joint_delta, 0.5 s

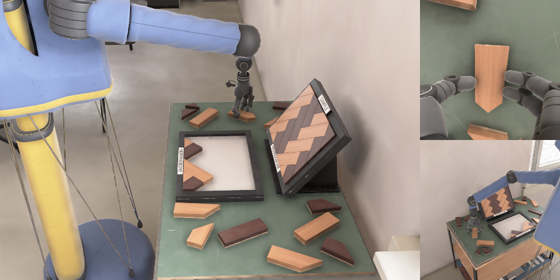R joints 76 7 -107 72 -68 -7 115, 790 86 37, 0 0 -100, 76 65 0, 45, tips 0 -35 159, 15 33 160, -15 33 160. Torso joints 845. Base. Camera 19 -1576 1094, 28 78 -55, 94 -34 0

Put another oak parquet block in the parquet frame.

R519505499522492511509485t500511496i500491497m500491497 B500500500
